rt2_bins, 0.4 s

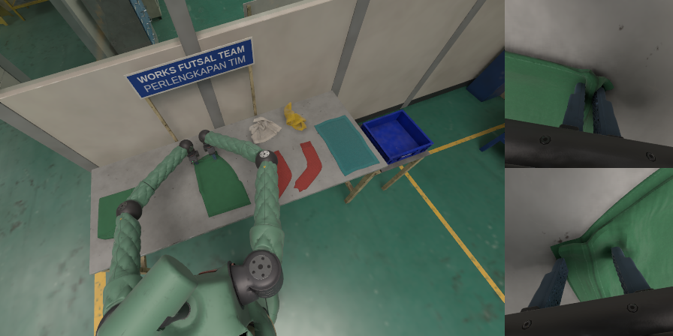R 954 -167 827, -6 0 -100, -100 1 6, 56. L 948 -32 821, 1 0 -100, 100 -1 1, 11. Base. Camera 45 -273 2160, 46 -8 -88, -33 -94 -9

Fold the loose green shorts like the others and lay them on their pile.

0 130 128 127 128 131 128 125 128 128 128 128 128 128 239 128 128 128
